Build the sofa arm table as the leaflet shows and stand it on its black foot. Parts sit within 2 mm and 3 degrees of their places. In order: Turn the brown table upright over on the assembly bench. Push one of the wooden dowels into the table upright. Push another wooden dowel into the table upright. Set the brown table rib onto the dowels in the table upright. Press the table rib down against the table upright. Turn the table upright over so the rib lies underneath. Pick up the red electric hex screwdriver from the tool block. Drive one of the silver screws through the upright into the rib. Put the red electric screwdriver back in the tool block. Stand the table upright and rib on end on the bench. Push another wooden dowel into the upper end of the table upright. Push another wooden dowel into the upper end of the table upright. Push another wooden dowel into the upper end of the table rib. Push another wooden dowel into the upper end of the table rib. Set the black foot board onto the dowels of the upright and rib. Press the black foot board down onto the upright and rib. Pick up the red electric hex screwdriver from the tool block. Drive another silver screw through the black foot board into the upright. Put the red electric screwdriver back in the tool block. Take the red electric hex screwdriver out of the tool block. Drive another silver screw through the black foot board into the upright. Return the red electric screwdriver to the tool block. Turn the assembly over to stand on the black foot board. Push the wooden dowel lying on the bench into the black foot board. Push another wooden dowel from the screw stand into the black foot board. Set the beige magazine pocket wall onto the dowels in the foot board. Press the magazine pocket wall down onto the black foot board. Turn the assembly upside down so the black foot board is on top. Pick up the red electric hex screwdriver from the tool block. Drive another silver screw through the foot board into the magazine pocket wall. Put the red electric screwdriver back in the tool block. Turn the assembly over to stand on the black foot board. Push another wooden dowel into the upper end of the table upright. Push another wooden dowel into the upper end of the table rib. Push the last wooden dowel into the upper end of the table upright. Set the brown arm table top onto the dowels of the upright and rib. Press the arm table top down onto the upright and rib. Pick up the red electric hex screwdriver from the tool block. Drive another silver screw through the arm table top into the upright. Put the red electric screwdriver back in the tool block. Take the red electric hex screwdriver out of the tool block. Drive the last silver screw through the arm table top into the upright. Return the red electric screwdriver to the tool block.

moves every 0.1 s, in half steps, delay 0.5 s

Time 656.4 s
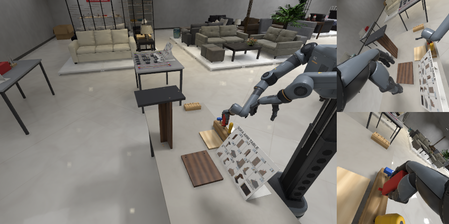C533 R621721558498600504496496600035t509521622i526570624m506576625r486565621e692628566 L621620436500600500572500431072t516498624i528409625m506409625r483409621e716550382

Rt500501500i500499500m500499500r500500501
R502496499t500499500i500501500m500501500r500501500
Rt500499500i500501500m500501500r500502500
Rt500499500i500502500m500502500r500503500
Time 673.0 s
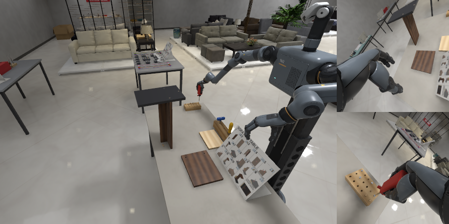C533 R582709677499600499449500586035t517520623i526571625m506572625r486563621e649601615 L599620395500600500591500458072t516498624i528409625m506409625r483409621e706550375

hold
hold
R500488500
R502478501
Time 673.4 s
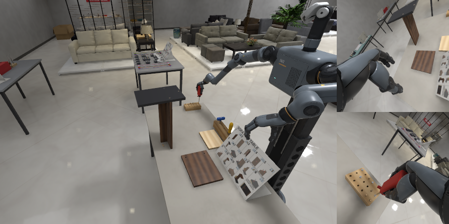C533 R581711677499600499449500586035t517520623i526571625m506572625r486563621e648604614 L599620395500600500591500458072t516498624i528409625m506409625r483409621e706550375

R502474501
R502476497m500479491
R501476498
R500478500
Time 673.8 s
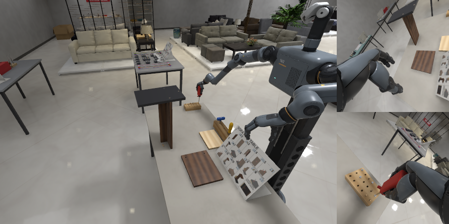C533 R581710677499600499448500586035t517520623i526571625m506572625r486563621e648603614 L599620395500600500591500458072t516498624i528409625m506409625r483409621e706550375

R499486497
hold
R501498498
hold
